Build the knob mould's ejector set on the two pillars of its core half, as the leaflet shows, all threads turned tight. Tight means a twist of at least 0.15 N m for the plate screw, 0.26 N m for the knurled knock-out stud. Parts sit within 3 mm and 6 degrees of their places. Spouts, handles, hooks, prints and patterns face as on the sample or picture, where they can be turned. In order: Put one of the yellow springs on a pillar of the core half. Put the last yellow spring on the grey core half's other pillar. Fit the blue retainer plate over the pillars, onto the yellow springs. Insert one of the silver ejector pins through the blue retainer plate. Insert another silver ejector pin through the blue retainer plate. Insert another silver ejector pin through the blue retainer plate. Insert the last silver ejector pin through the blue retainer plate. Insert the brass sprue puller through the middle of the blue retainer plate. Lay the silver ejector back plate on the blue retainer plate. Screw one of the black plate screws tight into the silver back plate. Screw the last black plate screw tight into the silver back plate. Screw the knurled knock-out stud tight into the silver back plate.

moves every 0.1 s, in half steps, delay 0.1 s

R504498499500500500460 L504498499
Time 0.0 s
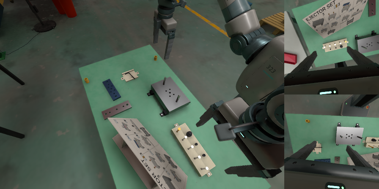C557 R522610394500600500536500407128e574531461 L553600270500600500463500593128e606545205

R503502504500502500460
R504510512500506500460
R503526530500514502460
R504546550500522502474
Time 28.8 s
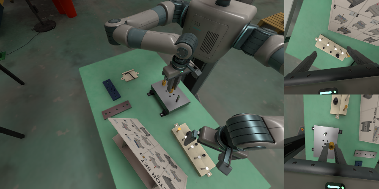C557 R542637347499600501411500455022e472584392 L561640273500600500408500539128e646573282

R562516484498496498500
R533522492
hold
hold
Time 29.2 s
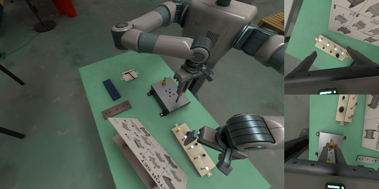C557 R550640344500600500411500454022e477585387 L561640273500600500408500539128e646573282

hold
hold
R501500504
hold
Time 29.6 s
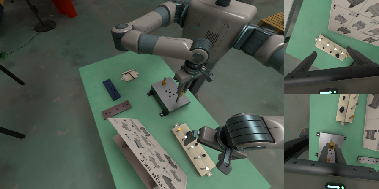C557 R550640344500600500411500454022e477585387 L561640273500600500408500539128e646573282

hold
R499506504
R499514506
R499530506
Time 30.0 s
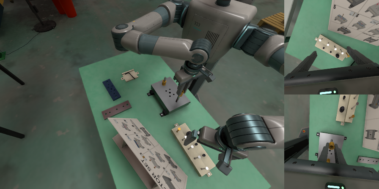C557 R550642345500600500411500454022e477586387 L561640273500600500408500539128e646573282

R499542506
R499556504
R499564504
R498570502
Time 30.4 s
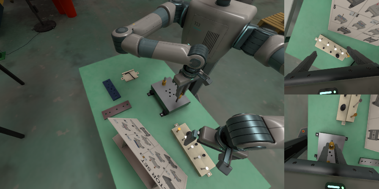C557 R550649345500600500411500454022e477591387 L561640273500600500408500539128e646573282

R499568504
R501558504
R501542504
R501524504
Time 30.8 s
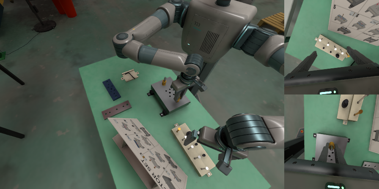C557 R549659345500600500411500454022e476598387 L561640273500600500408500539128e646573282

R500510502
hold
hold
R500500502500500500515
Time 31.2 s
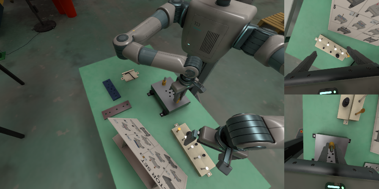C557 R549661345500600500411500454022e476599387 L561640273500600500408500539128e646573282

hold
hold
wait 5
R497500505
hold
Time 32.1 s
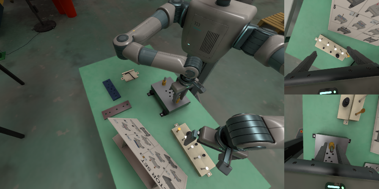C557 R550661345500600500411500454037e476599387 L561640273500600500408500539128e646573282

hold
hold
R501498504
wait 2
R501486504
R501470504
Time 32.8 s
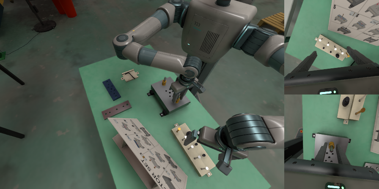C557 R549661345500600500411500454037e476599388 L561640273500600500408500539128e646573282

R500440502
R496414503
R477398508
R452402518
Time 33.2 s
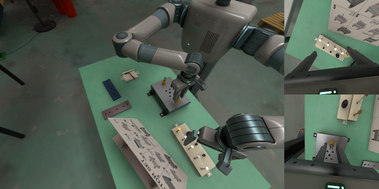C557 R549652345500600500411500453037e476592388 L561640273500600500408500539128e646573282

R417436528500498500500
R389476537500496500540 L499498504
R373512543
R365530545500496500500
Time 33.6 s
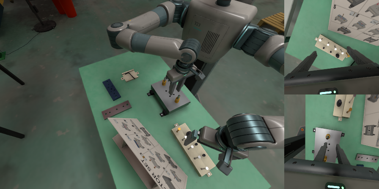C557 R537643349500600500412500452058e466589399 L561640273500600500408500539128e646573282

R365538545
R367542544500496500500
R367544544
R367544544500496502500
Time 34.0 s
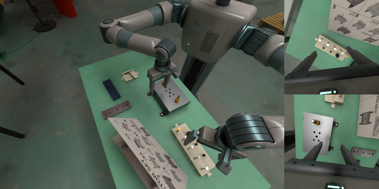C557 R516649355501600500413500451077e454594416 L561640273500600500408500539128e646573282

R365544545500496502500
R365544545
R365544543500496502500
R365544543e469518605
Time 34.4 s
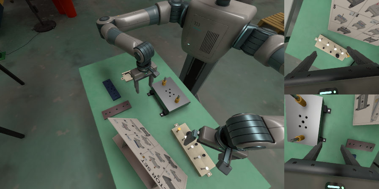C557 R495656362500600500414500449077e446599434 L561640273500600500408500539128e646573282

R365544543500496502500
R365544545
R367544544500496500500
R367542544
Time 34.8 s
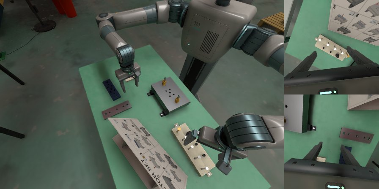C557 R474663368500600500415500448077e443602449 L561640273500600500408500539128e646573282

R369542542500496500500
R375540541
R390536534
R408528530498498502500
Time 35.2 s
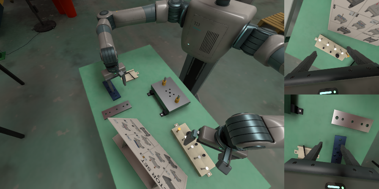C557 R454670374501600500416501446077e442604459 L561640273500600500408500539128e646573282

R433520523
R456514515
R475506508
hold
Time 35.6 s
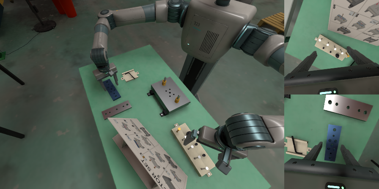C557 R443673377501600500416500445077e442605463 L561640273500600500408500539128e646573282

hold
R500498502
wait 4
R504498499
hold
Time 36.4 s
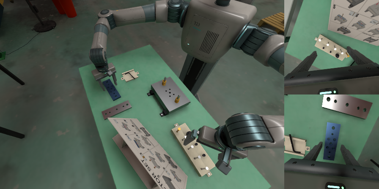C557 R442674378500600500416500445077e441605463 L561640273500600500408500539128e646573282

hold
hold
hold
R502508502
R503520504
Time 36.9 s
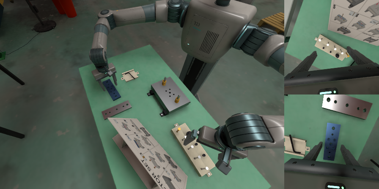C557 R442674377500600500416500445077e442605463 L561640273500600500408500539128e646573282

R503534506
R503540506
R503538506
R501530504
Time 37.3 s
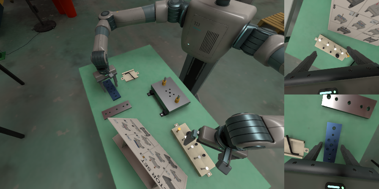C557 R442680378500600500416500445077e442608463 L561640273500600500408500539128e646573282

R500520502
hold
hold
R502498502500500500460
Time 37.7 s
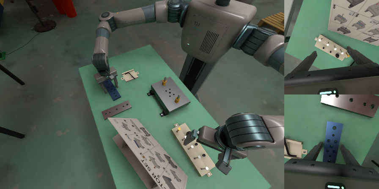C557 R442682378500600500416500445077e442609464 L561640273500600500408500539128e646573282

R502498502500500500460
R502498502500500500460
R502496500500500500490
R502496500500500500490
R502496500500500500490
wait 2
